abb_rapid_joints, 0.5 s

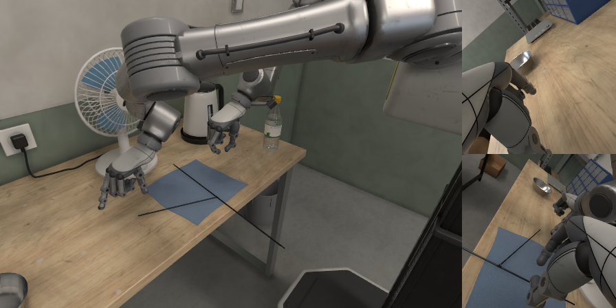R joints 93 14 -121 93 2 -13 101, 492 215 128, 2 10 -100, 20 97 10, 7, tips 17 34 122, 18 67 124, 6 47 80, -11 43 71. L joints 61 59 -87 76 -130 89 -47, 593 494 66, -1 17 -98, 3 -98 -17, 73, tips 9 10 133, 16 -112 134, 6 -47 80, -11 -43 71. Torso joints 828. Camera 20 756 550, 54 -67 -51, -76 -65 4
T_ROB_R: MoveAbsJ [92.8,14.0,-120.9,93.0,1.6,-12.5,100.9], vmax, fine, tool0;
T_ROB_R: g_MoveTo 7.5;
T_ROB_R: Set_thumb [16.9,33.8,122.1];
T_ROB_R: Set_index [18.3,67.4,124.0];
T_ROB_R: Set_middle [6.5,47.5,80.1];
T_ROB_R: Set_ring [-10.9,43.4,71.4];
T_ROB_L: MoveAbsJ [61.3,58.8,-87.5,76.1,-130.2,89.2,-46.7], vmax, fine, tool0;
T_ROB_L: g_MoveTo 72.9;
T_ROB_L: Set_thumb [8.8,9.7,133.0];
T_ROB_L: Set_index [16.4,-112.2,134.2];
T_ROB_L: Set_middle [6.2,-46.6,80.4];
T_ROB_L: Set_ring [-10.8,-43.4,71.1];
Set_torso [828.4];

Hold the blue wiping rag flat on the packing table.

T_ROB_R: MoveAbsJ [91.5,-0.7,-127.7,71.8,7.9,2.5,95.9], vmax, fine, tool0;
T_ROB_R: g_MoveTo 7.6;
T_ROB_R: Set_thumb [16.6,33.9,122.2];
T_ROB_R: Set_index [18.1,66.9,123.9];
T_ROB_R: Set_middle [6.4,47.6,80.3];
T_ROB_R: Set_ring [-10.9,43.2,72.0];
T_ROB_L: MoveAbsJ [61.4,58.7,-87.5,76.2,-130.2,89.3,-46.6], vmax, fine, tool0;
T_ROB_L: g_MoveTo 73.1;
T_ROB_L: Set_thumb [9.1,10.0,133.0];
T_ROB_L: Set_index [16.4,-112.2,134.6];
T_ROB_L: Set_middle [6.2,-46.6,80.5];
T_ROB_L: Set_ring [-10.8,-43.5,70.7];
